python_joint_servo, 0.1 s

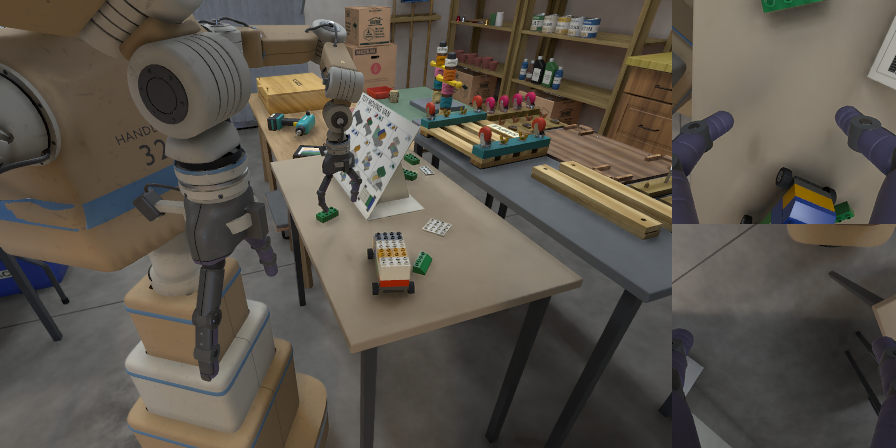R joints -42 144 58 126 -67 29 85, 319 -260 306, 0 0 -100, 0 100 0, 126, tips 0 -74 146, 0 74 147. L joints 89 59 -111 128 -72 -15 25, 269 342 99, 0 0 -100, 66 75 0, 74, tips 0 46 146, 0 -45 147. Torso joints 531. Base. Camera 500 -519 604, -23 81 -54, 97 25 -3
right.servo_j([-0.728, 2.505, 1.012, 2.198, -1.172, 0.508, 1.479])
right.gripper.move(0.126)
right.move_thumb(0.000, -0.074, 0.146)
right.move_index(0.000, 0.074, 0.147)
left.servo_j([1.551, 1.036, -1.933, 2.231, -1.261, -0.255, 0.435])
left.gripper.move(0.074)
left.move_thumb(0.000, 0.046, 0.146)
left.move_index(0.000, -0.045, 0.147)
torso.move(0.531)
base.move(0.000, 0.000, 0.000)

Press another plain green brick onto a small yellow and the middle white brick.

right.servo_j([-0.729, 2.506, 1.012, 2.197, -1.172, 0.507, 1.479])
left.servo_j([1.493, 1.219, -1.961, 2.259, -1.206, -0.323, 0.345])
